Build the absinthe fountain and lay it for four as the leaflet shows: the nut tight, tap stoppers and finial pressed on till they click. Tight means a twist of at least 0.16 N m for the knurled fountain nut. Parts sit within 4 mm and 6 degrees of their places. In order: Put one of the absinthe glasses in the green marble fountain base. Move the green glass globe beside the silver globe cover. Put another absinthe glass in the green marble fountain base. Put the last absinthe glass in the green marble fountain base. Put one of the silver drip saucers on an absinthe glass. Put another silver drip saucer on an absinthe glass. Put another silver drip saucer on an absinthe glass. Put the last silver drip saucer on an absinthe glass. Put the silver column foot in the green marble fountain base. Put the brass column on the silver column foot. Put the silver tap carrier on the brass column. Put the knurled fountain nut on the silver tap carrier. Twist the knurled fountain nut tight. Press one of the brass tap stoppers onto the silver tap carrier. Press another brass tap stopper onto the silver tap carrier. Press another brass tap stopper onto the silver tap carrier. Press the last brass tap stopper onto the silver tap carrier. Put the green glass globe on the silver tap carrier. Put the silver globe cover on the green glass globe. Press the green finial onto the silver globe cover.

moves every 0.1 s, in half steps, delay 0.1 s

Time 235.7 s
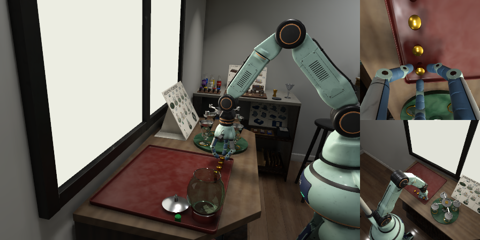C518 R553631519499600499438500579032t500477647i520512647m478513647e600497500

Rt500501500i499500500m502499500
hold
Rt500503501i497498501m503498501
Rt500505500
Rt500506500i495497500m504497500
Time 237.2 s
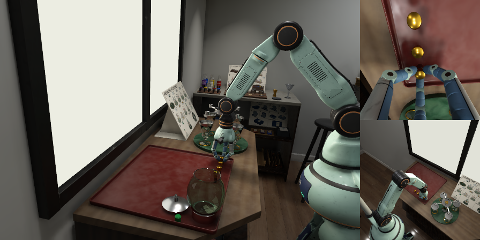C518 R553633519499600499438500579015t500485646i514507647m487508646e599499501

R497442506
R495420520
R490408534t500522488
R485408549500498497500t500524485i469483476m528483478
R482412557t500527483i466481472m531481474
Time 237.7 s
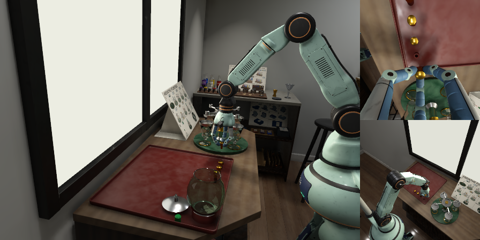C518 R552614525499600499438500578015t500485646i514508647m487508646e607491498

R478416564500498500500t500529480i464480468m533479470
R477420569t500529481
R477426574
R476432579501498499500
R474438583
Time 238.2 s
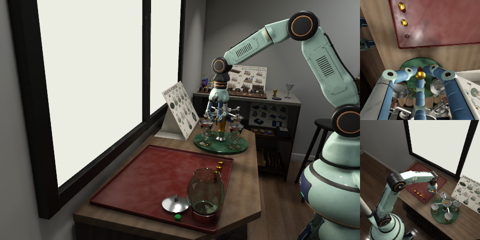C518 R546592543499600499436500577014t500485646i513508646m487508646e612490502

R473446584500498500500
R474460583
R477474577
R479492563
R483506547t500526484i466481472m531480474
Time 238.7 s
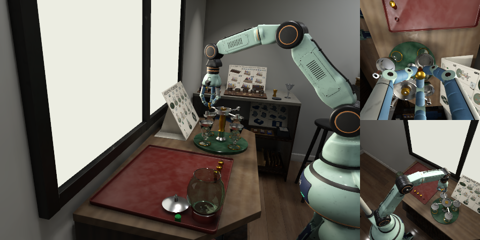C518 R539581565500600499435501576014t500485646i513508646m487508646e607497512

R491512527t500524486i469482476m528482477
R497510509t500520489i473484481m524484482
Ri473484480
hold
hold
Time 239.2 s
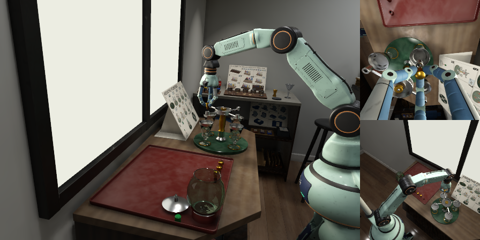C518 R537583569500600499435500576015t500485646i514507646m487508646e604502517

hold
R501502499
R501506499501500501500
R501510499
R501512499
R501512499
R500512500
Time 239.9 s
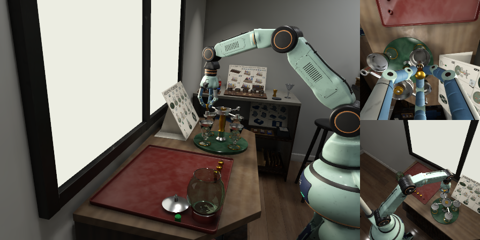C518 R538584569499600500435499576015t500485646i514507646m487508646e605502516

R500512500
R500510500
R500510500
R500510500
R500510500
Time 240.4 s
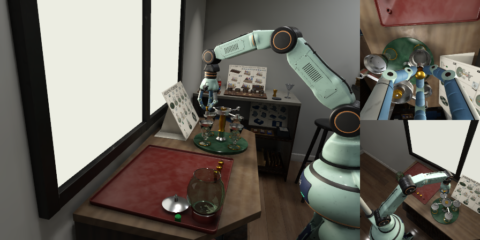C518 R538588569499600500435499576015t500485646i514507646m487508646e604502517

R500510500
R500512500
R500514500t501523487i471484479m525482480
R500516500t501525485i468483475m529481476
R500520500t501528482i465481470m531479472
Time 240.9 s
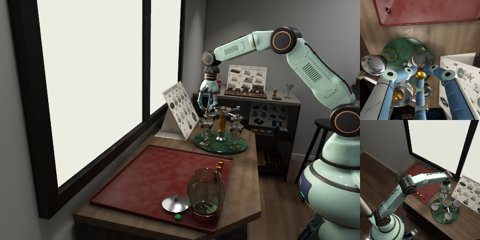C518 R538589569499600500435499576015t500485646i514507646m487508646e604503517

R500524500t501529481i464480469m532479471
R500528500m534480471
R499500501t500529481
hold
hold
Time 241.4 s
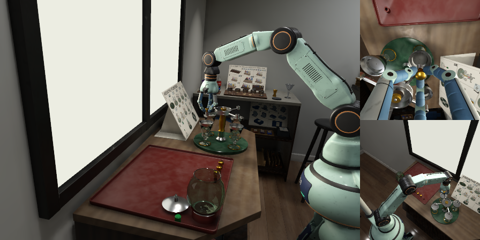C518 R538590569499600500435499576014t500485645i513508646m487508645e604503517

hold
hold
hold
R500500500
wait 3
Rt500521488i473484480m526485481
Rt500506497i491495496m508495496
Rt500499500i501501500m499500500
Rt500497500i502502500m497501500
Rt500496500i503502500m497502500
hold
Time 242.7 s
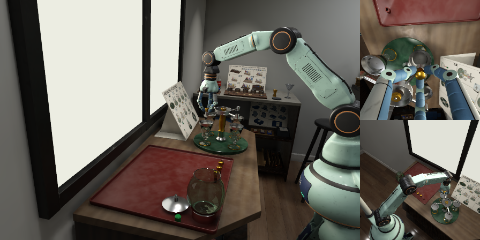C518 R538589569499600500435499576020t500482646i516509647m484509646e604503517

Ri502501500m498501500
Rt500499500i502501500
Rt500498500i502501500m498501500
hold
Rt500498501
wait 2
R501476496m499500501
R505454486
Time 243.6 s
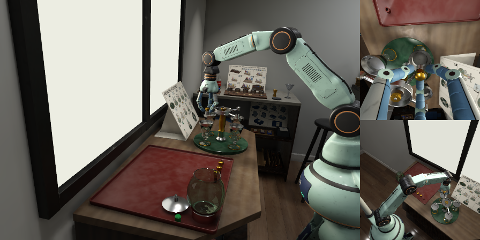C518 R538590569499600500435499576029t500478647i519511647m481511646e604503517

R511460453500502500500
R519482422500504500500
R520504406500506500500
R518524405499508499500
R518540407499508499500
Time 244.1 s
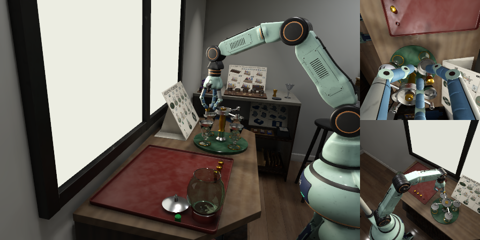C518 R541583554498600500438499578029t500478647i519511647m480511647e610493507

R517548412499508499500t500496500i504502500m497502500
R517552415497508500500
R516558416497508500500t500496500i504502500m496502500
R515562420500508500500
R515566423500510500500
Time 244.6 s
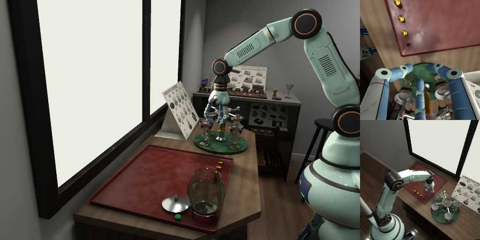C518 R546596530499600500444500583036t500474647i522513647m477513647e612488498

R513570427499508501500
R514574436497506500500
R511572447499506499500
R506566459500506500500
R505556472
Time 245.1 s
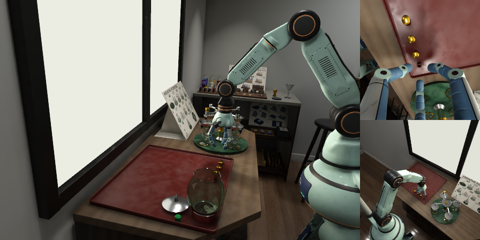C518 R549616512500600500450500587039t500473647i523514647m476514647e607491493

R505546480499502501500
R503530491
R501514499
R500504500
hold
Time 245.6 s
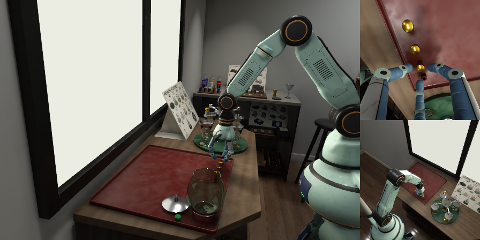C518 R550626507499600499452500588039t500473647i523514647m476514647e601495493

hold
R500514500499500499500
R497526500t500506500i496497500m505497500
R497530500
R500526500t500502500i498499500m503499500
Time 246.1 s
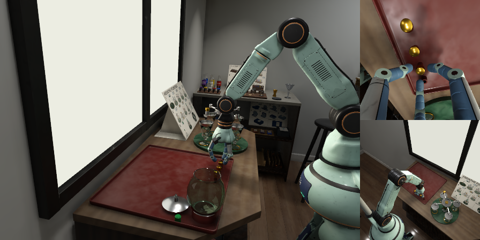C518 R550630507500600499452501588034t500476647i522513647m478513647e599496494

R501516499t500508497i490495496m510494496
R501506499t500501500i498499500m502499500
hold
Rt500502501i499499502m498501501
Rt500504500i497498500
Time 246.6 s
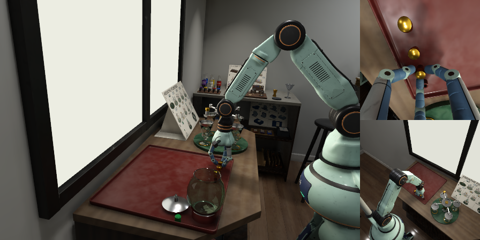C518 R550633507500600499452501588024t500480647i517510646m483510647e597498494

Rt500505500i496497500
Rt500505500i495497500
Rt500504498i494496497m507496497
Rt500512493i484491490m517491491
Rt500515491i480488486m520488488
Rt500517490i478487484m522487486
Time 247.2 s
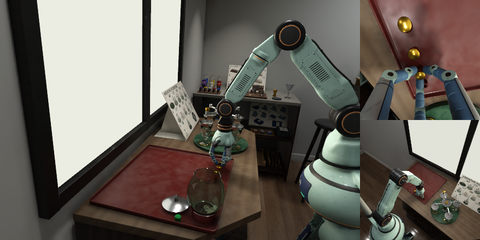C518 R550633507500600499452501588016t500485646i513508646m484509646e597498494

Rt500520488i475485481m525486483
hold
Rt500519489i475486482m525486484
R500496500
R500474503
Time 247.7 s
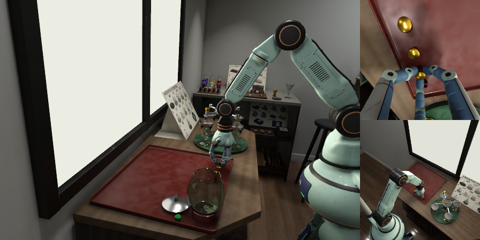C518 R550633507500600499452501588015t500486645i513507646m485509645e597498494

R502446507
R509426517
R515418528i476485482
R520416540t500520488i474484480m526485482
R521418550500498497500t500523485i471482476m529483478
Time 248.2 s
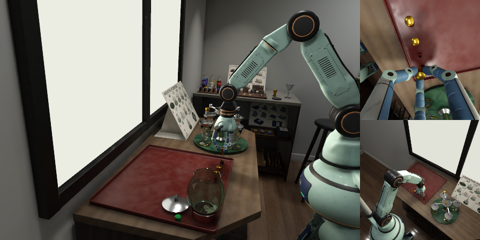C518 R552616512499600499452501588015t500486645i513507646m485509645e607490493

R526422557t500526483i468481473m532482475
R529426563500498500500t500527482i467480471m533481473
R530430567500498500500
R532436568
R533440573501498499500
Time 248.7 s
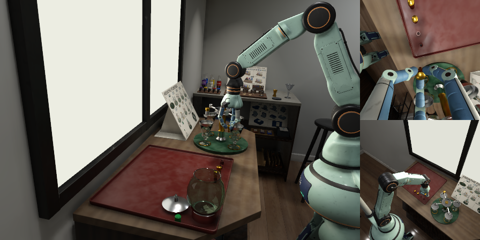C518 R560595529499600498450501587014t500486645i513507645m485509645e621483494

R535446574
R536452578501498499500
R536460578
R535470574
R530484564
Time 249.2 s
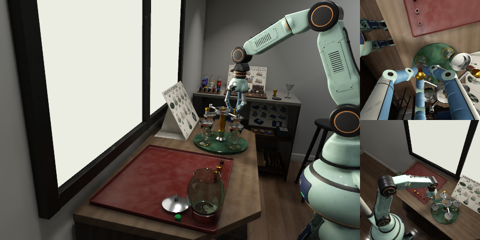C518 R570582549499600498449501586014t500486645i513507645m485509645e628481498

R524500553
R518510542500498500500t500521487i472483477m528483480
R509510522t500518490i476485482m524486484
R503508506501500499500
hold
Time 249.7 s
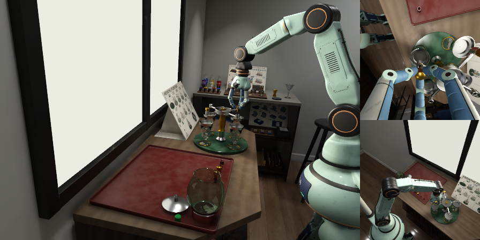C518 R575582560499600498448501586015t500486645i513507645m485509645e628483503

hold
hold
R500502500
R500506500503500500500
R499510499504500498500
R499510499
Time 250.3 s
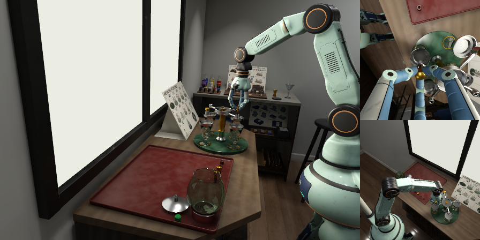C518 R575583560500600499449501586015t500486645i513507645m485509645e628483503

R500510497
R500510500501500501500
R500512500
R500512500
R500510500
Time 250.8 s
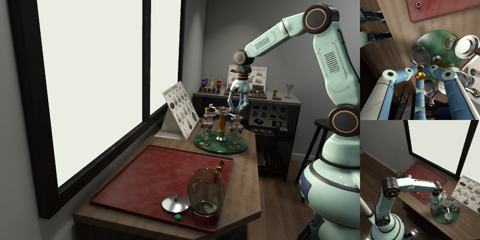C518 R575586560500600501448499586015t500486645i513507645m485509645e627483503

R500510500
R500512500
R500512500
R500512500
R500512500
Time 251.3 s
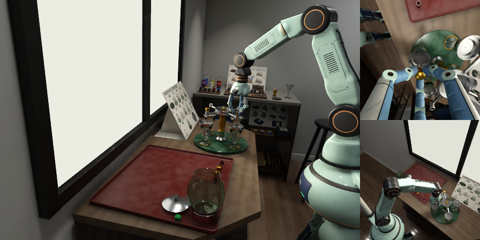C518 R574589560500600501448499586015t500486645i513507645m485509645e626484504

R500516500t501522487i473483478m527484481
R500520500t501524484i470482474m530482477
R500522500t501527482i467480471m532480474
R499500501500500500500i467482472m533481473
R499498501
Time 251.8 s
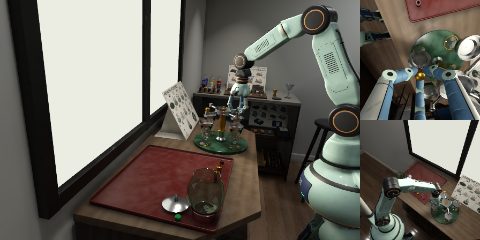C518 R575590560500600502448498586014t500486645i513507645m485508644e626484504

hold
hold
hold
hold
R500500500
hold
hold
hold
R500500500
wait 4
Rt500516492i480488487m520488488
Rt500502499i498499499m502499499
Rt500498500i501501500m499501500
Rt500496500i503502500m497502500
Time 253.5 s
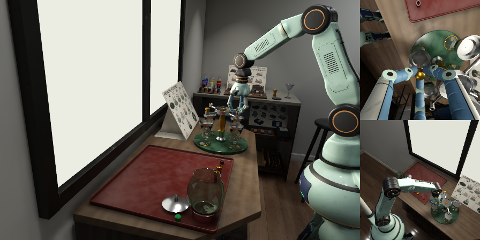C518 R575589560500600502448499586017t500485645i514508646m484509645e626484504

Rt500496500i503502500m497502500
hold
hold
Rt500497500i503502500
Rt500496501i503502501m499500501
Ri503502501m499501501
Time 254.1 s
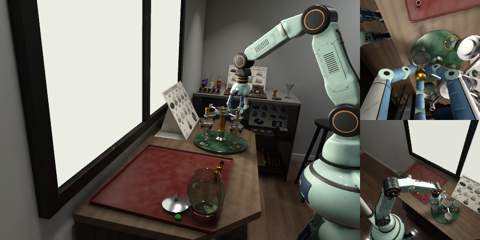C518 R575589560500600502448499586027t500479645i518510646m481511645e626484504

Rt500497501
hold
Rm499500500
R499488499499500499500
R497464492
R488456472
R474466437
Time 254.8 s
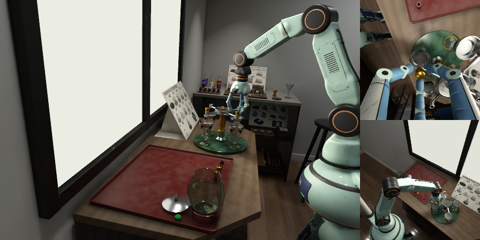C518 R574586559500600501448499586032t500476647i520512646m479512646e627483503

R463490413500498500500
R457512405
R457530405497498500500
R459540409497498500500
R462548412499496501500t500498500i502501500m499501500
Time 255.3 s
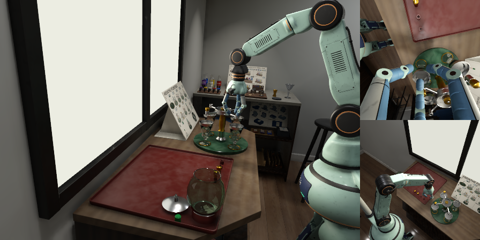C518 R565585537501600501448499585032t500476647i520512646m479512646e627480494

R463556413
R463560416497498503500t500497500i503502500m497502500
R464566419496498502500
R467570425
R468576429499498501500
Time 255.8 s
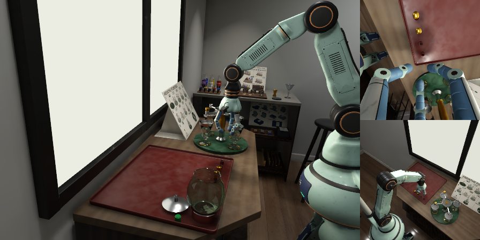C518 R555600514500600500446500584038t500473647i523513647m477513646e618483490

R473576436499496501500
R477572448
R482568461
R488558472
R494544483
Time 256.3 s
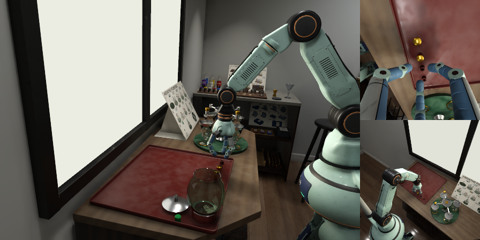C518 R548620498501600500444500583039t500473647i524514647m476514646e603492488

R497524494
R500510500499500501500
hold
hold
hold
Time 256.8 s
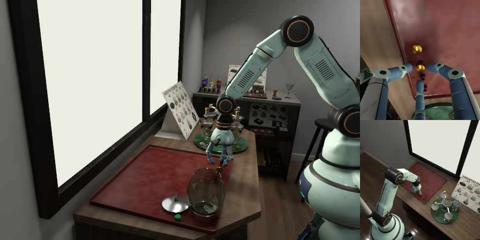C518 R547627496500600499444501583039t500473647i524514647m476514646e599495488

R499514499
R499528499t500505500i496497500m504498500
R499532499
R500526500t500505500i496497500m504498500
R501516499t500501500i499499500m501499500
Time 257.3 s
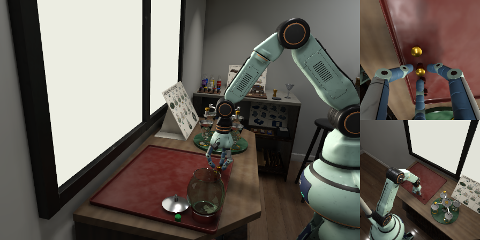C518 R546631496500600499444501583033t500476647i521512647m478513646e596498488

Rt500507497i491495496m508495496
R500500500t500501500i499500500m502499500
Rt500506498i493496497m507496497
Rt500512494i484491491m515491492
Rt500524487i471484480m528484481
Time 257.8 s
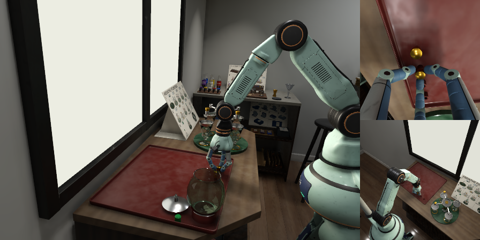C518 R547633496500600499444501583022t500481646i516509645m483510645e595499488

Rt500526484i468482474m531482475
Rt500524485i469483475
Rm530483476
hold
hold
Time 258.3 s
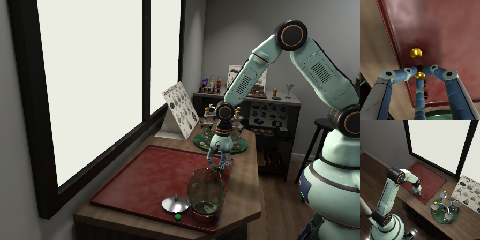C518 R547633496500600499444501583015t500485644i513507644m486508644e595499488

R500472503
R500442508
R505422524
R510414539499498499500
R512414555
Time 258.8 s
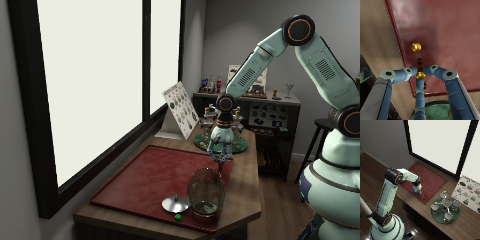C518 R547623498499600499444500583015t500485644i513507644m486508644e602493488

R513420565
R516426570
R518430577
R519434581
R522440584501498499500
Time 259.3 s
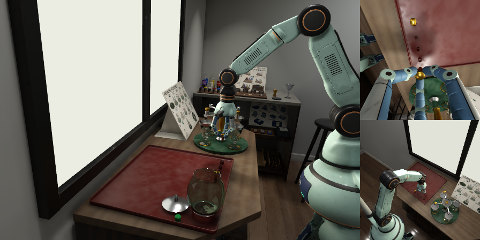C518 R551601516499600498443501582015t500485644i513507644m486508644e616485492

R525444584
R525448587
R527452588
R530456591
R532460591501498499500
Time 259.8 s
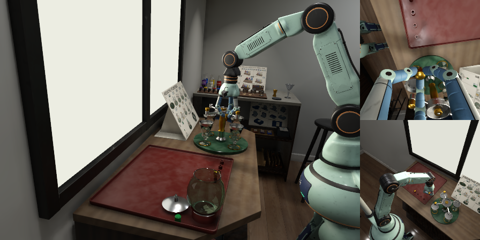C518 R558586539500600498442501582015t500485644i513507644m486508644e622483497

R534464592
R535470594
R538476594
R541484594501498501500
R544490593
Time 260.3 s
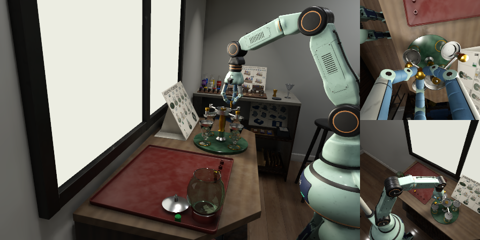C518 R567576565500600498441501581015t500485644i513507644m486508644e624485506

R547498593
R545506589501500499500
R541516579
R536524567
R527528550
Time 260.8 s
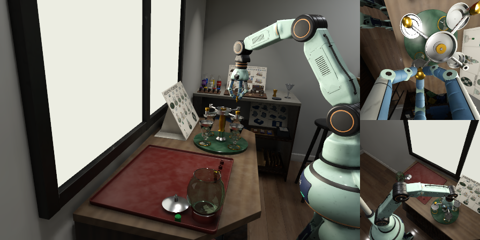C518 R579577589499600498441501580015t500485644i513507644m486508644e625491520

R519530535i469484476
R508522518
R503512506
hold
hold
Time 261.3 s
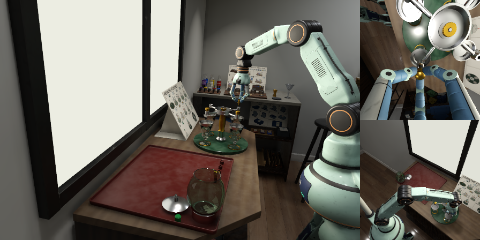C518 R584583597500600499441501580015t500485644i513507644m486508644e625495526

R500500500
hold
hold
R499504501497500497500
R499510501494500495500
R497512503494500495500
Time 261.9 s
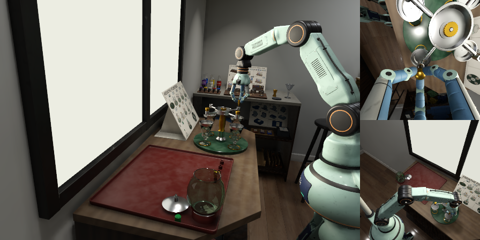C518 R584584597501600497441503580015t500485644i513507644m486508644e624495526

R499512501
R500510500
R501510499
R500512500
R500512500
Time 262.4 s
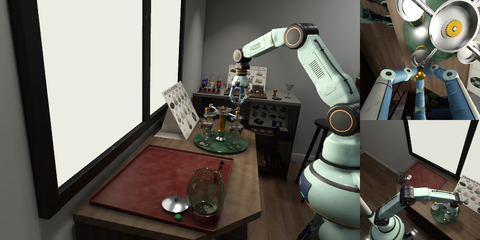C518 R584587598503600495441505580015t500485644i513507644m486508644e623498529

R500510500
R500510500
R500512500
R500512500
R500514500
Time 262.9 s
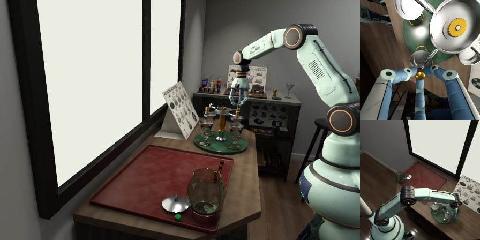C518 R584589598503600496441505580015t500485644i513507644m486508644e623498529

R500518500
R499522499
R499524499
R499500501i470483476
hold
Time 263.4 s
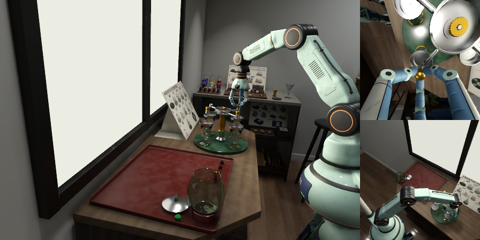C518 R584590598502600496441505580014t500485643i513507643m486508643e622499529

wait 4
R500500500
hold
hold
hold
R500500500
hold
hold
hold
Rt500520488i473485480m526485481
Rt500509496i488493494m512493494
Rt500499500i500500501m499500500
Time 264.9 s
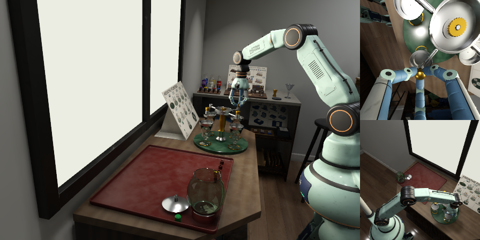C518 R584589598503600496441505580015t500485644i513507644m486508644e623499529

Rt500497500i502501500m498501500
Rt500496500i503502500m497502500
Ri503502500m497502500
Rt500498500i502502500
Rt500498500i503502500
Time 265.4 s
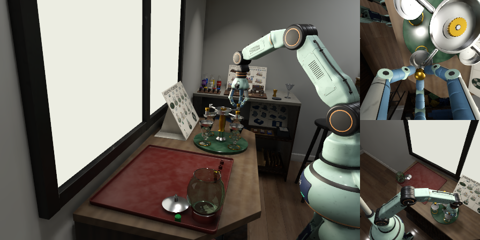C518 R584589598503600495441505580023t500481644i516509644m483510644e623499529

Rt500496501i504503501m497502501
Rt500495502i505503502m496502502
Rt500495502m496502502
Ri503502501
Rt500498501m498501501
hold
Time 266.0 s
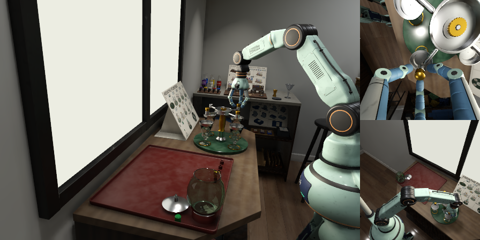C518 R584589598503600496441505580036t500474646i523513646m478513646e623499529

Rt500499500
R500498500
R498478496
R494452489
R483442462500496500500
R467446433499492501500
